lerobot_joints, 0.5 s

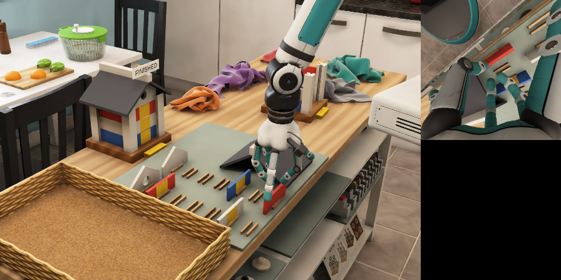R joints -53 32 125 0 24 40, 308 335 86, 0 -1 -100, 97 24 0, 24, tips 0 -20 146, 112 -36 129, 12 16 147, -12 16 146, -113 -37 129. Torso joints 807. Base. Camera -343 1144 696, 66 -60 -45, -67 -74 1
{"j1.pos": -53.4, "j2.pos": 31.7, "j3.pos": 124.9, "j4.pos": -0.5, "j5.pos": 23.5, "j6.pos": 40.1, "grip.pos": 15, "thumb_x.pos": 0.0, "thumb_y.pos": -20.0, "thumb_z.pos": 146.2, "index_x.pos": 112.3, "index_y.pos": -36.4, "index_z.pos": 129.3, "middle_x.pos": 11.9, "middle_y.pos": 16.0, "middle_z.pos": 146.8, "ring_x.pos": -11.6, "ring_y.pos": 15.9, "ring_z.pos": 146.4, "little_x.pos": -112.5, "little_y.pos": -37.0, "little_z.pos": 129.4, "t1.pos": 806.8, "forward.pos": 0.0, "left.pos": 0.0, "turn_left.pos": 0.0}

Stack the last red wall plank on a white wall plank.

{"j1.pos": -54.3, "j2.pos": 33.1, "j3.pos": 124.3, "j4.pos": -0.2, "j5.pos": 22.5, "j6.pos": 39.7, "grip.pos": 15, "thumb_x.pos": 0.0, "thumb_y.pos": -20.0, "thumb_z.pos": 146.2, "index_x.pos": 111.6, "index_y.pos": -36.3, "index_z.pos": 130.0, "middle_x.pos": 11.8, "middle_y.pos": 15.8, "middle_z.pos": 145.9, "ring_x.pos": -11.8, "ring_y.pos": 16.0, "ring_z.pos": 146.4, "little_x.pos": -112.0, "little_y.pos": -36.8, "little_z.pos": 130.1, "t1.pos": 806.8, "forward.pos": 0.0, "left.pos": 0.1, "turn_left.pos": 0.0}
